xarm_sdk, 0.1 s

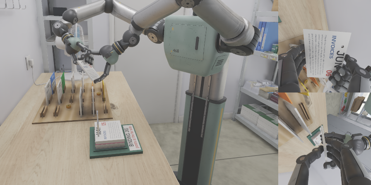R 500 -305 254, -13 79 -60, -60 42 68, 1, tips 0 -9 145, 23 9 147, 0 9 147, -23 10 146. L 520 -241 234, 64 -47 -61, 34 -54 77, 103, tips 0 63 145, 23 -59 147, 0 -58 147, -23 -58 147. Base. Camera 1026 614 485, -65 -68 -34, -73 68 3
right.set_servo_cartesian([499.9, -305.4, 253.8, 131.1, 25.0, -150.7])
right.set_gripper_position(7)
right.move_thumb(0.0, -9.4, 145.4)
right.move_index(23.0, 8.5, 147.3)
right.move_middle(0.0, 9.3, 146.9)
right.move_ring(-23.0, 10.0, 146.4)
left.set_servo_cartesian([520.3, -240.9, 234.1, 128.4, -11.1, 45.2])
left.set_gripper_position(696)
left.move_thumb(0.0, 62.6, 144.7)
left.move_index(23.0, -58.8, 146.8)
left.move_middle(0.0, -58.3, 147.0)
left.move_ring(-23.0, -57.9, 147.0)
base.move(0.0, 0.0, 0.0)

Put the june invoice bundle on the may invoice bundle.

right.set_servo_cartesian([499.6, -305.2, 253.9, 131.0, 25.0, -150.7])
right.set_gripper_position(0)
right.move_thumb(0.0, 0.7, 140.9)
right.move_index(23.0, 2.3, 144.7)
right.move_middle(0.0, 1.9, 144.0)
right.move_ring(-23.0, 3.0, 143.5)
left.set_servo_cartesian([520.1, -241.0, 234.5, 128.4, -11.1, 45.2])
left.set_gripper_position(681)
left.move_thumb(0.0, 61.6, 145.4)
left.move_index(23.0, -58.5, 146.9)
left.move_middle(0.0, -56.8, 147.0)
left.move_ring(-23.0, -59.0, 147.0)
base.move(0.0, 0.1, 0.0)
